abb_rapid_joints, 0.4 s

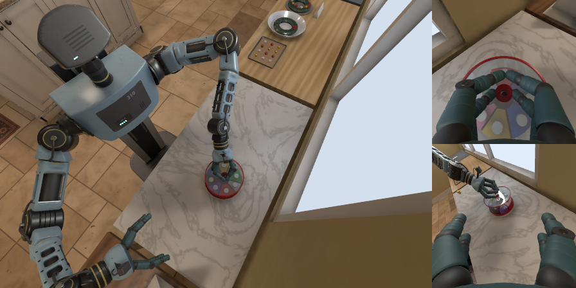R joints 58 54 -27 83 -64 90 -123, 535 -240 298, 16 84 -53, 89 -35 -30, 112, tips 19 -66 131, 19 66 131, -19 66 131, -19 -66 131. L joints -62 138 47 114 53 -24 152, 557 81 137, 58 -45 -67, -61 -79 0, 0, tips 19 9 128, 19 -5 127, -19 -19 131, -19 19 131. Torso joints 655. Base. Camera 647 -96 946, -25 30 -92, 75 66 1
T_ROB_R: MoveAbsJ [57.6,53.8,-27.1,82.6,-64.3,89.9,-122.7], vmax, fine, tool0;
T_ROB_R: g_MoveTo 111.7;
T_ROB_R: Set_thumb [18.6,-65.8,131.2];
T_ROB_R: Set_index [18.6,65.7,131.2];
T_ROB_R: Set_middle [-18.6,65.7,131.2];
T_ROB_R: Set_ring [-18.6,-65.7,131.2];
T_ROB_L: MoveAbsJ [-62.3,137.8,47.5,113.9,52.8,-23.6,152.2], vmax, fine, tool0;
T_ROB_L: g_MoveTo 0.0;
T_ROB_L: Set_thumb [18.6,9.4,128.2];
T_ROB_L: Set_index [18.6,-5.4,127.1];
T_ROB_L: Set_middle [-18.6,-19.2,131.1];
T_ROB_L: Set_ring [-18.6,19.4,131.2];
Set_torso [655.0];
Set_base [0.0,0.0,0.0];

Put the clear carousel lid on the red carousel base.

T_ROB_R: MoveAbsJ [57.6,53.8,-27.1,82.5,-64.3,90.0,-122.7], vmax, fine, tool0;
T_ROB_L: MoveAbsJ [-66.5,137.6,48.9,113.0,48.1,-24.0,154.4], vmax, fine, tool0;
T_ROB_L: g_MoveTo 8.2;
T_ROB_L: Set_thumb [18.6,14.4,129.4];
T_ROB_L: Set_index [18.6,-12.1,129.2];
T_ROB_L: Set_middle [-18.6,-12.6,128.6];
T_ROB_L: Set_ring [-18.6,11.9,128.7];
Set_base [-0.1,0.0,0.0];
